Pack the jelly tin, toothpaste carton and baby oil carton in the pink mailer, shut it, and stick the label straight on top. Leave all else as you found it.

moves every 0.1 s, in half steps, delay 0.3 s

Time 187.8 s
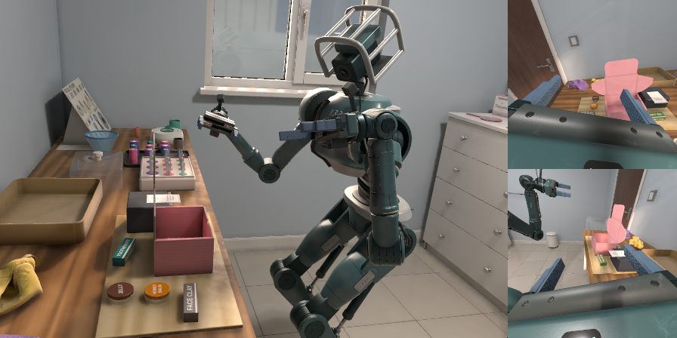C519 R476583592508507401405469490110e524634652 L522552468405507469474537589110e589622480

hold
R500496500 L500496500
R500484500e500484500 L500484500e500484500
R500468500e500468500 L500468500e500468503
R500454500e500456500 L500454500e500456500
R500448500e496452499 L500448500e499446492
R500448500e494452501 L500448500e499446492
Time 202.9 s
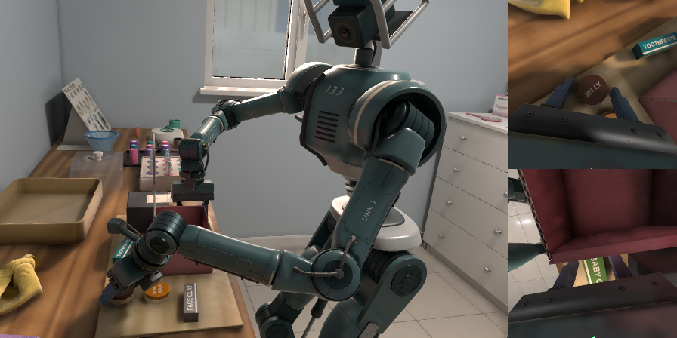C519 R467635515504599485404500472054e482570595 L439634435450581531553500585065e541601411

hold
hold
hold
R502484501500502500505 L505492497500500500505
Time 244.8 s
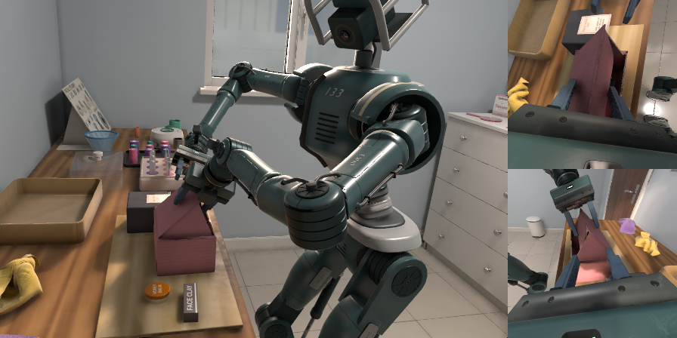C519 R463601517501521402405470492045e494541618 L467606483450574544586545524059e527565392

R505514531488518465500e530524523 L507500504507502464527
R505514531488516465500e531524522 L507498504509502465500
R505514531488516465500e527520518 L510500504508500472500
R502514531488516465500e530520518 L515500505504500483500
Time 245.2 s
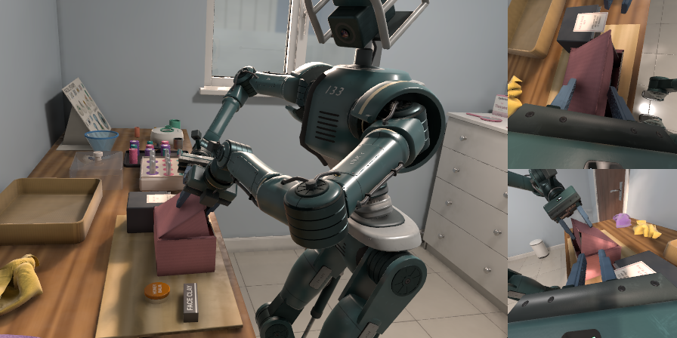C519 R464604524493513401400495506024e498544622 L468607484457577546590536525059e527564392

R504516530489516467500e528518516 L520504507
R504516532489516467500 L523508507501500496500
R504516530488516465500 L526520507
R502514525488514465500e521512510 L526532507
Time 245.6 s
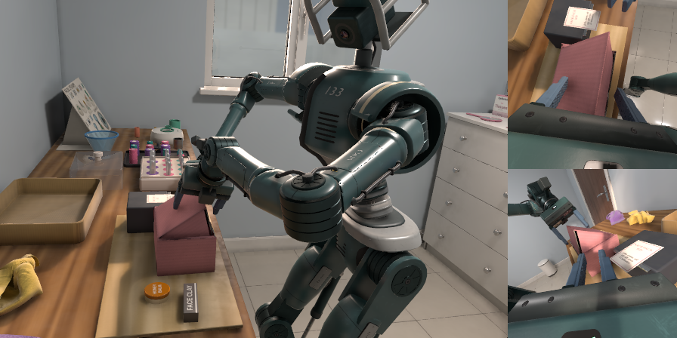C519 R465607530484507401404521517024e504549626 L471606485470581550595519526086e525562393

R500512521488514465500e515508507 L522534506
R497512519489512464500 L517536504
R494508513489510464500 L513532503
R492508509489508464500e506506502 L509520502
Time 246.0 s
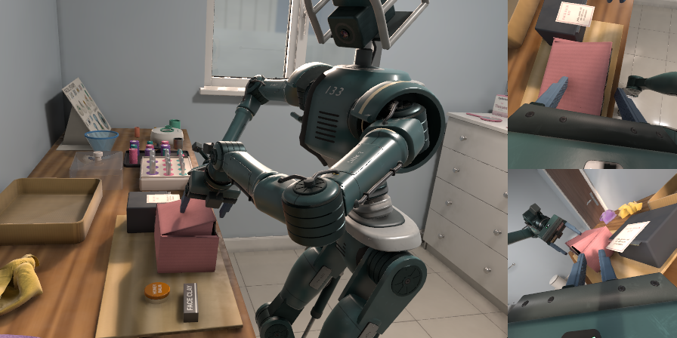C519 R465610536475504403414545524024e509551628 L475610486470581550595518526087e526564392

R492508506489506461500 L506494502
R489508504489504461500 L502460501
R489506501489504464500 L490440496500500497460
R490506502489506464500 L476444488498500493460
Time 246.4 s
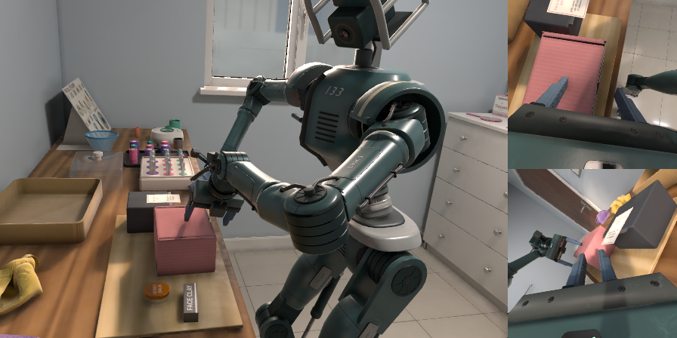C519 R464612539469503405431568524024e510552629 L477615486471581550595518526086e527567392

R490506502490506462500 L459458478498500490460
R490506502489506461500 L442474469498500487460
R490506502487504463500 L435484465498500487460
R489506504487504463500 L435488465496500486460
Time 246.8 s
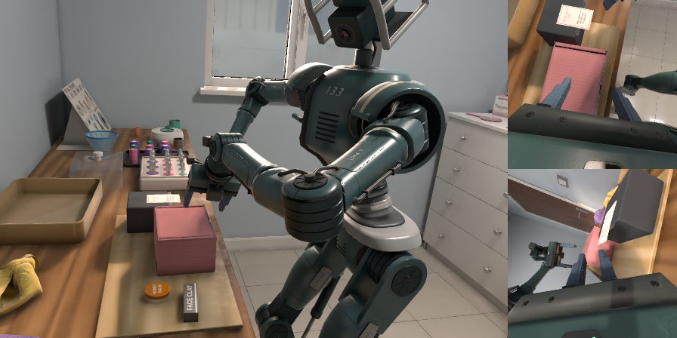C519 R462613539467504406453586520024e509553628 L474604485474583550595515526071e525562392

R489506504490506462500e503506500 L445488471496500489460
R490506502490506462500 L462492480498500493461
R493506502489506464500 L479496487498498496500
R490506502489504464500
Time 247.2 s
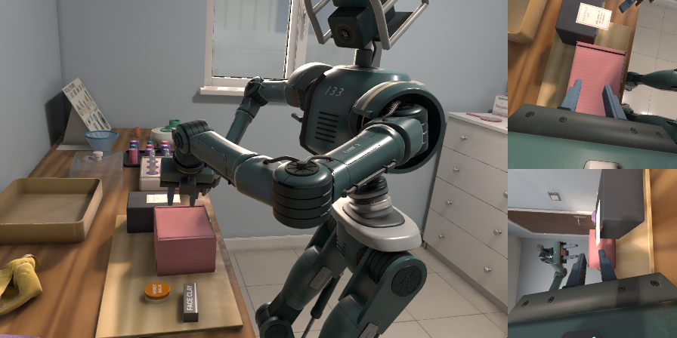C519 R460614540465505407479597513024e508553628 L461600478482586548597506525035e521558395

R490506502491504468500 L498500499500500500500
R494504500494502479500
R497502500496502489500
hold
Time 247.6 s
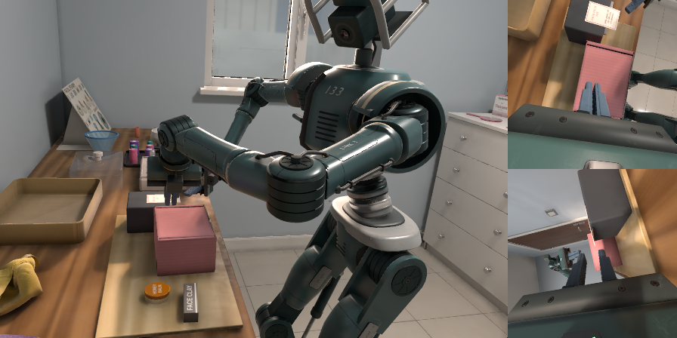C519 R458616541463507407506600505024e508554628 L457599475484587547596503526000e519557397

hold
hold
R500500494
R496502486
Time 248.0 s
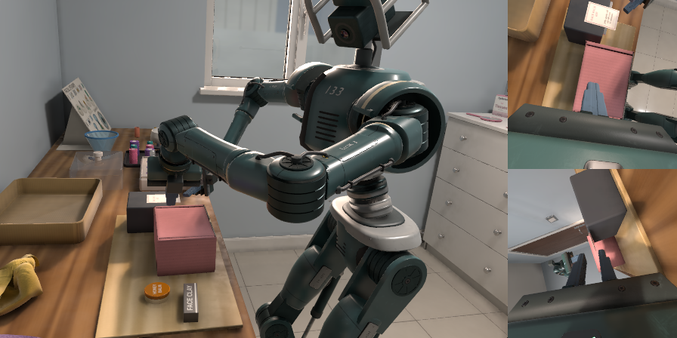C519 R457616541462508408514599503024e508553627 L457599476484586548597503526000e519557397

R488504474
R485504466
R483504459
R484504460500502500500
R488504471
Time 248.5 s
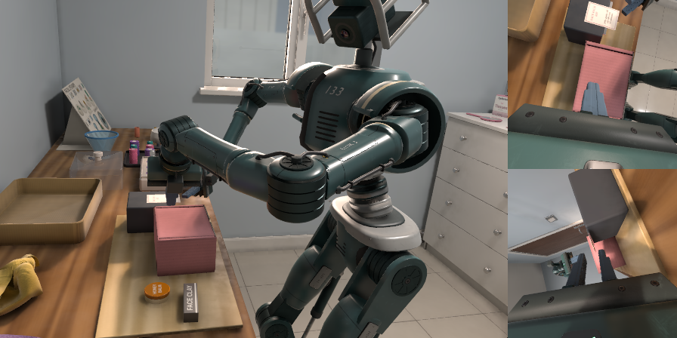C519 R456616538463508408513599503024e506554626 L458599476484586548597504526000e519557397

R492502482
R497500492
hold
hold
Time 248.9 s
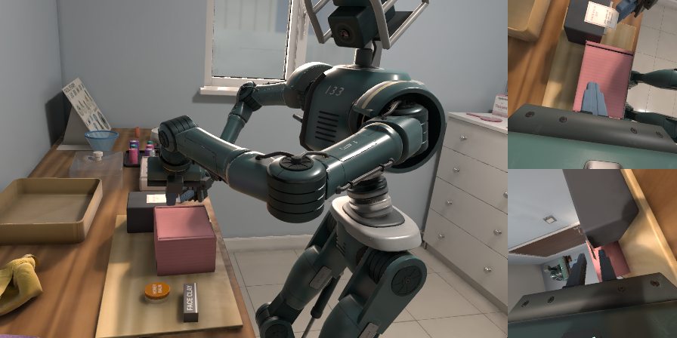C519 R453617530462508408513599503024e501557622 L457599476484586548597503526000e519557397

R500500500500500500476
hold
hold
hold
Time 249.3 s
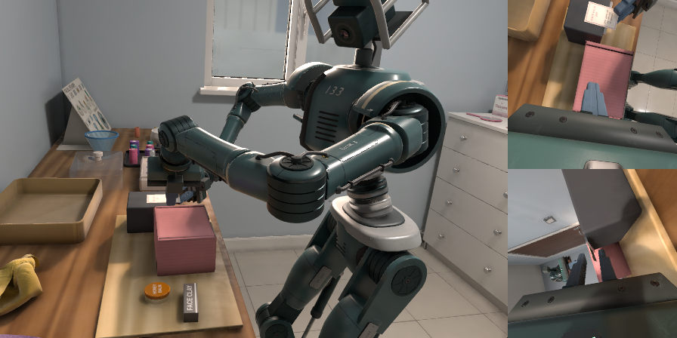C519 R453617529462508408513599503024e501558622 L457599476484586548597503526000e519557397

hold
hold
hold
hold
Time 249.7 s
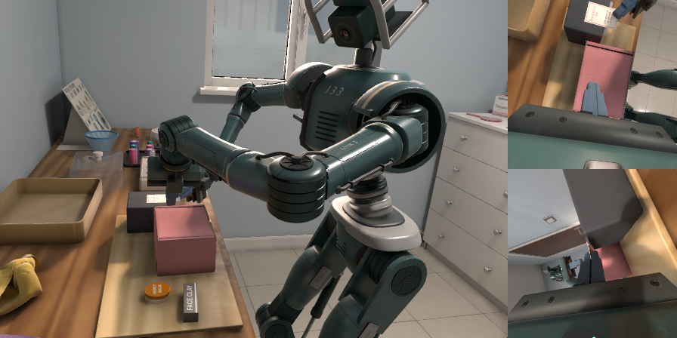C519 R452617529462508408513599503000e501558622 L458599476484586548597504526000e519557397

R500500500
R497496500
R497488500
R496480499
R500474494501500498500
R504466490501500496500
R510456479501498493500
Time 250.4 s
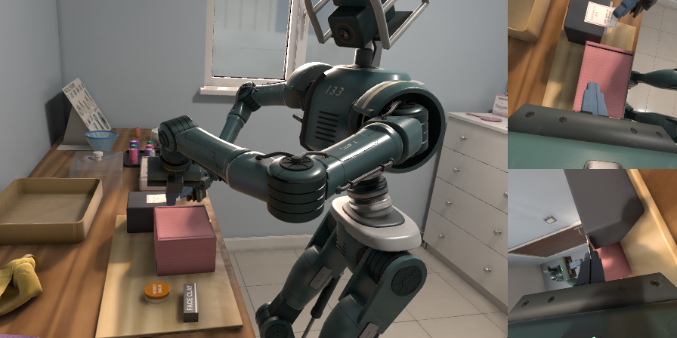C519 R452616529462508408513599503000e501557622 L458599476484586548597503526000e519557397

R516452472502496491500
R521454457502496491500
R526462443504496490500
R532476427502498489500
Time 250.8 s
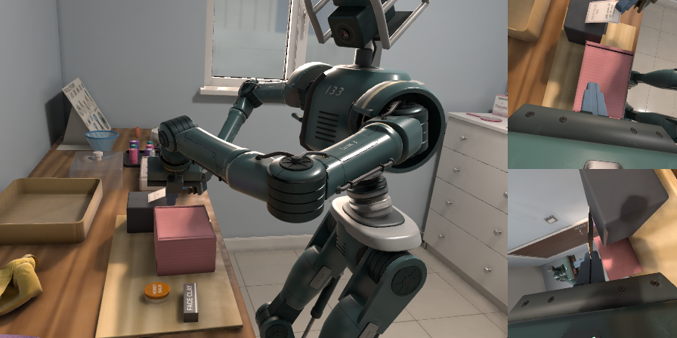C519 R453609527463509408516599504000e503554624 L457599476484586548597503526000e519557397

R532486417502498489500e468522473
R532494417502498489500e466532468
R528494421502498489500e469538465
R530494423502498489500
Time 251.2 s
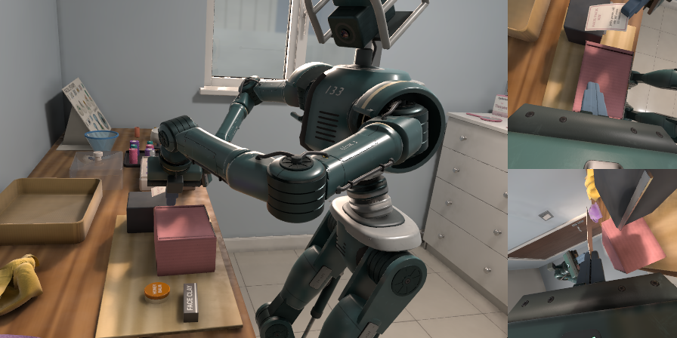C519 R458601515466514407523597506000e502553624 L458599476484586548597503526000e519557397

R531494421502498489500
R529496427502500491500
R519498448502500494500
R511500472504500495500
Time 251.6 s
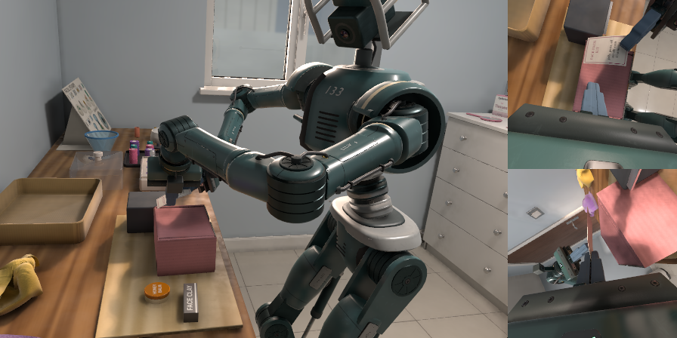C519 R465600498469518407531595508000e495560617 L457599476484586548597503526000e519557397

R504502490
hold
hold
R499500502
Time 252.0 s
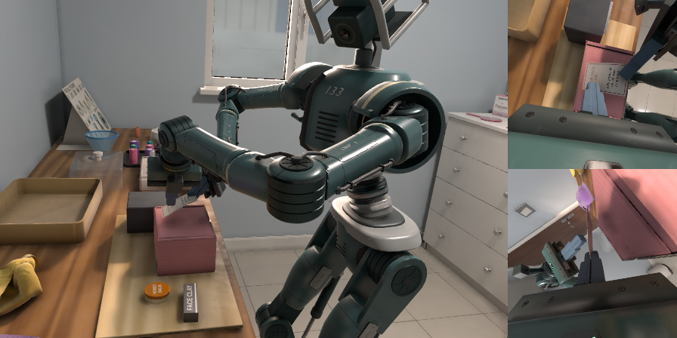C519 R469599487470521407536593510000e486559607 L457599476484586548597504526000e519557397

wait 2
R500508500 L497504503
R503518500499502502500 L496506507
R504528501499504502500 L495512515
R506532502497504503500 L494516519
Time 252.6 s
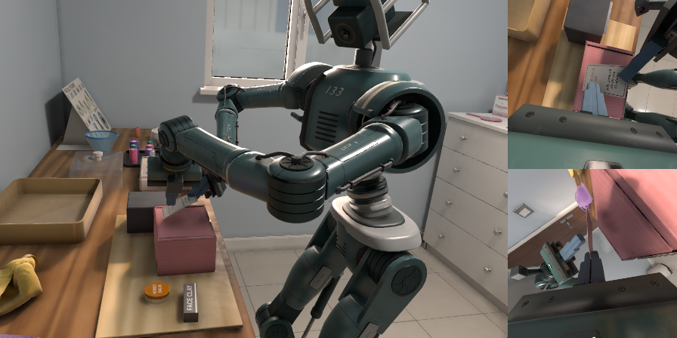C519 R469599487470522407536593510000e486558606 L457599476484586548597503526000e519557397

R507532501499502504500 L494522522
R507528501499500507500 L493522523
R504520501498500509500 L493524520
R504514501499500507500 L494524516
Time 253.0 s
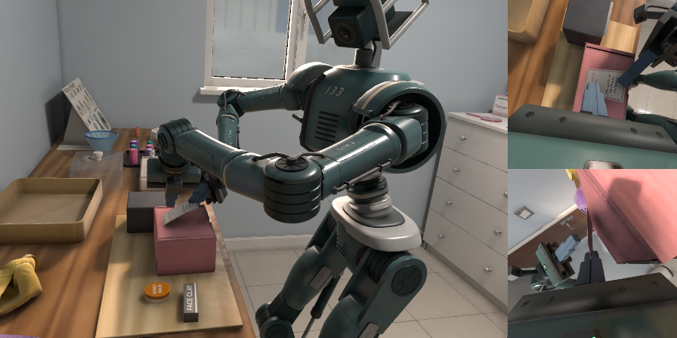C519 R470604487468521407535593509000e487563606 L457602478484586548597503526000e517558399

R503508500 L496526510
L499526504
L500526500
L500526500
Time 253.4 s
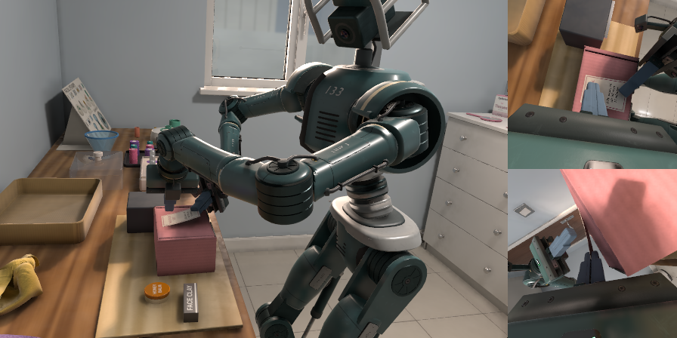C519 R471609487467518407531595508000e488568606 L455607482484587548597503526000e515560402

L500520500
L500512500
hold
hold
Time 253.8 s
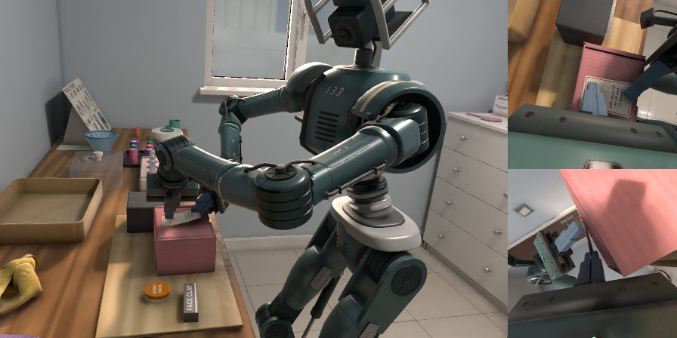C519 R471610487467518407530595508000e488568605 L455612483484587548597503526000e515563403

R500500500500500500514
hold
hold
hold
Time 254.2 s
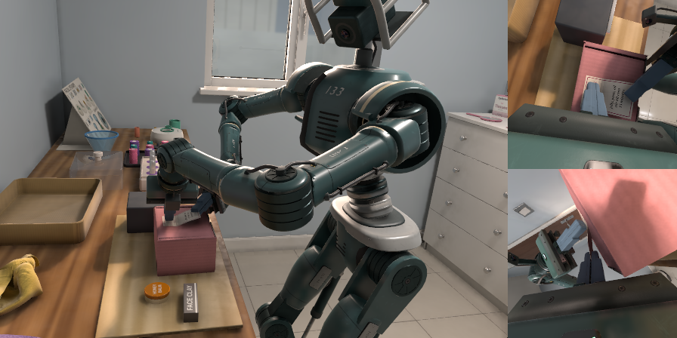C519 R471610487467518407530595508000e488568605 L455613483484586548597504526000e516563403

hold
hold
R499500504
R501498508
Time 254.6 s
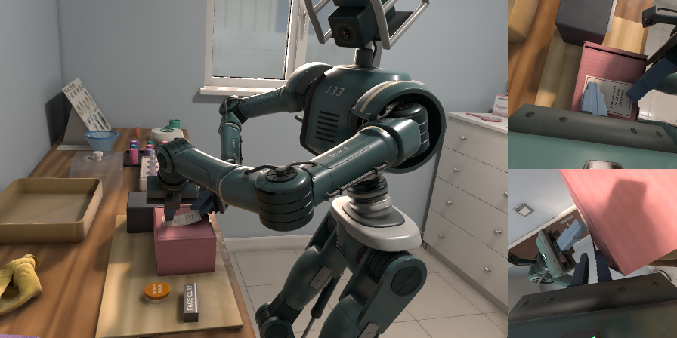C519 R471609487467518407530595508015e488568605 L455613483484586548597504526000e516564403

R506496521e510490516
R513492540e524484537
R513486559500500500536e541478554 L503506500
R508476570e553468564 L504500501
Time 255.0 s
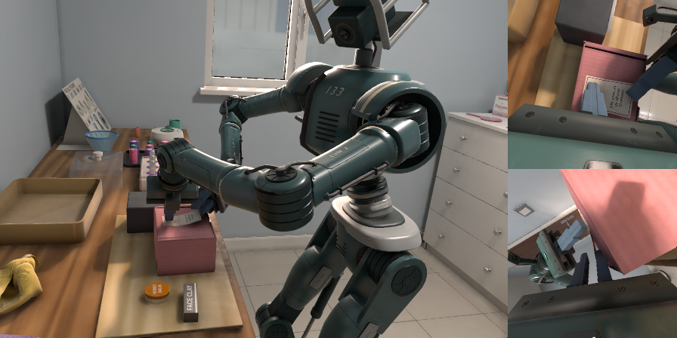C519 R471609488467518407530595508015e489568606 L455613483484586548597504526000e516564403

R497466574e559458567 L511494502
R486454578e566450565 L522484506
R480450578 L529482506
R477450575 L530492508
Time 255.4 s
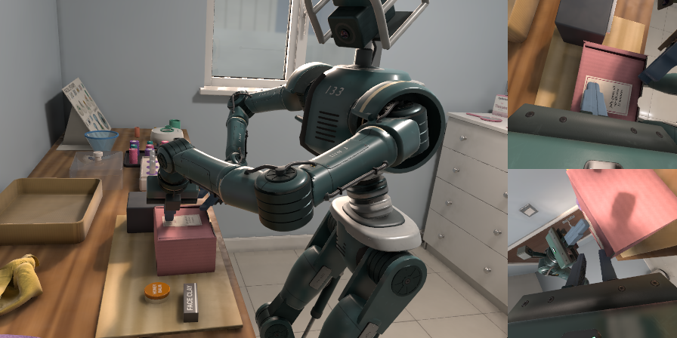C519 R474606499467518408530595508029e496563616 L455613483484586548597504526000e516563403

R482458564 L526508507
R486470544 L515518505
R493484523 L507518501e501502498
R496494510 L503514500
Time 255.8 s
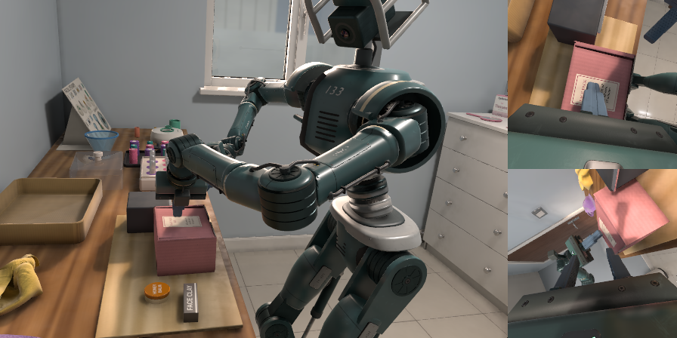C519 R470596515467518408530595508051e510552629 L461610484484587548597504526000e517562401

hold
L500506500
hold
hold
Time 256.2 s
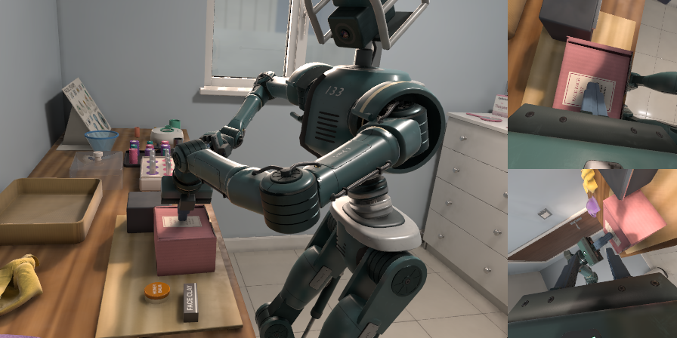C519 R469592521467518407530595508051e516548632 L463613485484586548597504526000e518563400

L500506500498500499540
L500506500498500499540
L500506500500500500540
L498506499500500500540
L498506499500500500540
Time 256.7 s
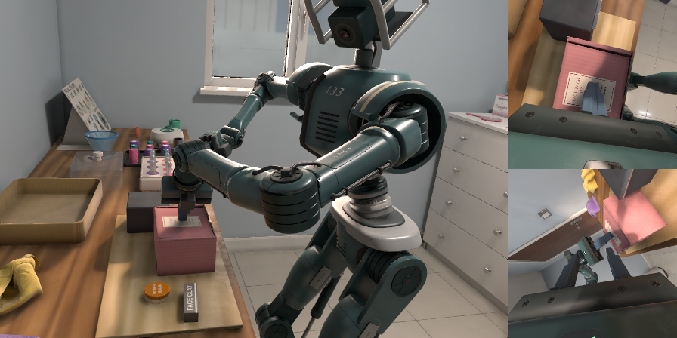C519 R469592521467518407530595507051e516548632 L463613485484587548597504526002e518563400

L497506500500500500540
L496506499500498500537
hold
hold
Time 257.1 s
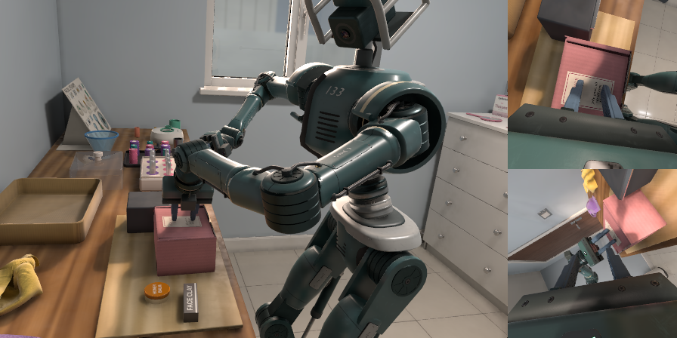C519 R469592521467518407530595507051e516548632 L463613485484586548597504525038e518563400

hold
hold
hold
hold
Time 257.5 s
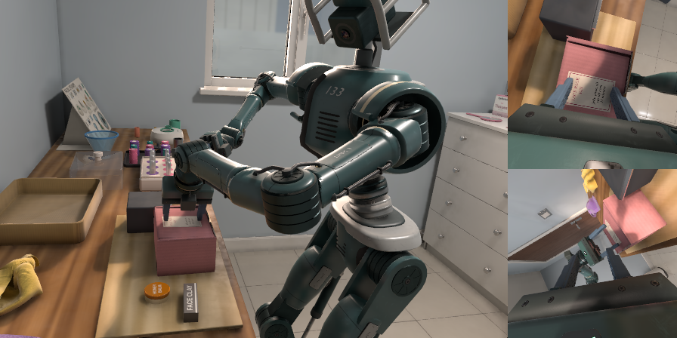C519 R469592521467518407530595507051e516548632 L463613485483586548596504526070e518563400

hold
L499492502
L501476498
L509454484
L521442463
L534438439
L544440424
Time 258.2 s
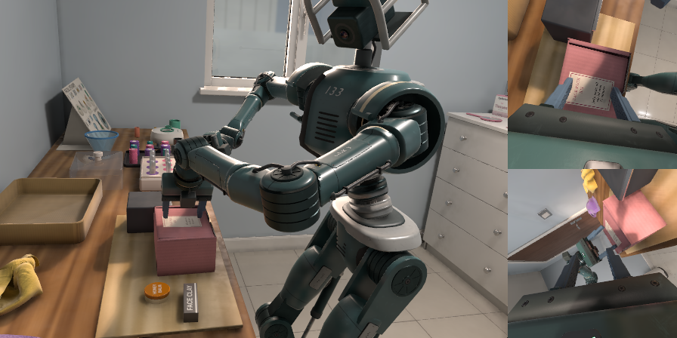C519 R468592521467518407530595507051e516548632 L463610484484586547596504526070e518562400

L547446419
L545450423
L534462442
L521476463
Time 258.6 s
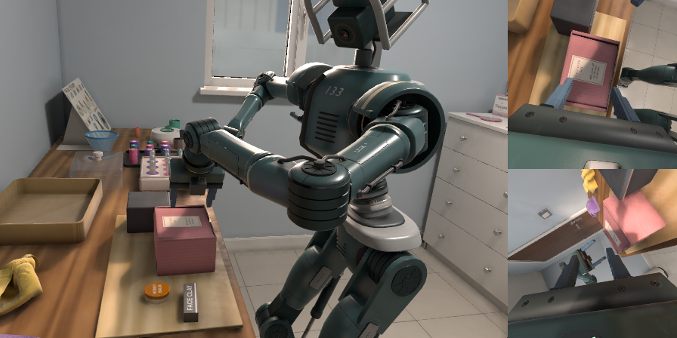C519 R468592521467518407530595507051e516548632 L471597471483586548596504527070e526556390

L510490482
hold
L500500500
hold
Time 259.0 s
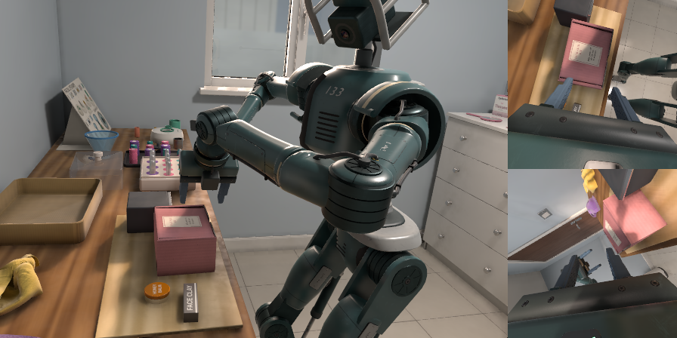C519 R468592521467518407530595507051e516548632 L477590460483586548596504526070e538552382

hold
hold
hold
hold
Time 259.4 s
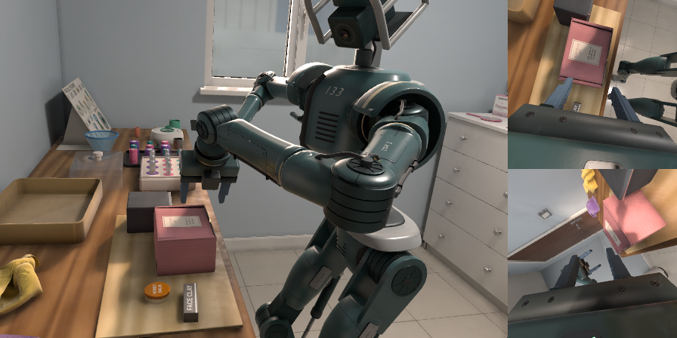C519 R468592521467518407530595507051e516548632 L477590460484586548596504526070e538552381

hold
hold
hold
hold
